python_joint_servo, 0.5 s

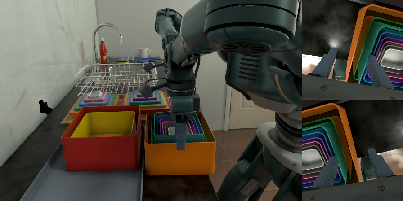R joints 107 36 -103 132 -83 77 96, 303 -96 115, 0 2 -100, -4 -100 -2, 59. L joints 117 38 -115 132 -79 70 85, 313 120 115, 0 -2 -100, -4 -100 2, 59. Torso joints 396. Base. Camera 390 679 415, -1 -94 -33, -100 3 -3
right.servo_j([1.859, 0.625, -1.806, 2.308, -1.444, 1.352, 1.684])
right.gripper.move(0.059)
left.servo_j([2.039, 0.672, -2.004, 2.310, -1.379, 1.218, 1.488])
left.gripper.move(0.059)
torso.move(0.396)
base.move(0.000, 0.000, 0.000)

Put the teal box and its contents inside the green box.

right.servo_j([1.804, 0.611, -1.860, 2.308, -1.533, 1.332, 1.706])
right.gripper.move(0.058)
left.servo_j([1.979, 0.652, -2.054, 2.309, -1.474, 1.191, 1.520])
left.gripper.move(0.057)
